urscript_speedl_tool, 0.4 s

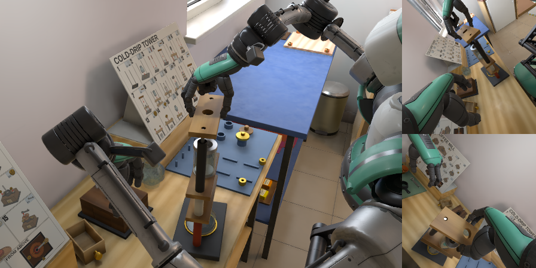R 34 403 702, 0 100 -1, -99 0 14, 52, tips 15 14 124, 24 81 126, 6 81 125, -10 43 56, -22 42 51. L -117 465 493, 0 100 0, -19 0 -98, 66, tips 15 -6 124, 24 -86 125, 6 -87 126, -10 -40 66, -21 -39 60. Base. Camera 1565, 2 55 83, 100 -4 0

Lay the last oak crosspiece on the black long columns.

speedl(in_tool([0.000, 0.000, 0.026, 0.00, 0.00, 0.00]), a=5) # right
rq_move(156) # right
set_thumb([0.000, 0.000, 0.000]) # right
set_index([0.000, 0.000, 0.000]) # right
set_middle([0.000, 0.000, 0.000]) # right
set_ring([0.000, 0.000, 0.000]) # right
set_little([0.000, 0.000, 0.000]) # right
speedl(in_tool([0.000, 0.000, 0.000, 0.00, 0.00, 0.00]), a=5) # left
rq_move(81) # left
set_thumb([0.000, 0.000, 0.000]) # left
set_index([0.000, 0.000, 0.000]) # left
set_middle([0.000, 0.000, 0.000]) # left
set_ring([0.000, 0.000, 0.000]) # left
set_little([0.000, 0.000, 0.000]) # left
set_base([0.000, 0.000, 0.000])
